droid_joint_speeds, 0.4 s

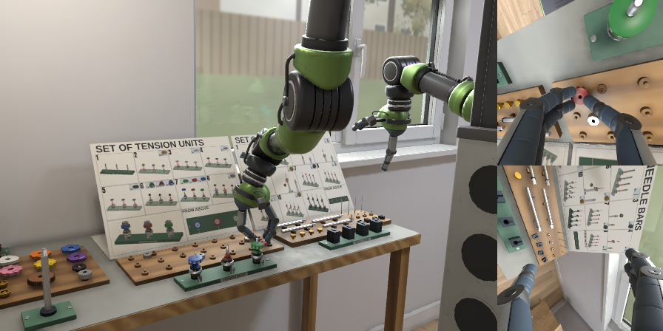R joints 5 -15 124 -5 -104 -5, 457 -267 256, 69 -8 -72, 72 4 69, 126, tips 0 -75 146, 12 74 147, -12 74 147. L joints -20 6 69 -28 -76 -81, 468 98 38, -4 -23 -97, 31 92 -23, 10, tips 0 14 145, 12 -14 146, -12 -14 147. Torso joints 814. Base. Camera -420 669 423, 84 -50 -19, -51 -86 2

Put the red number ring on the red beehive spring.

[0.00, 0.00, 0.00, 0.00, 0.00, 0.00, 0.00, 0.000, 0.000, 0.000, 0.000, 0.000, 0.000, 0.000, 0.000, 0.000, 0.02, -0.14, 0.40, -0.06, -0.24, -0.14, 1.00, 0.000, 0.000, 0.000, 0.000, 0.000, 0.000, 0.000, 0.000, 0.000, 0.000, 0.000, 0.000, 0.000]
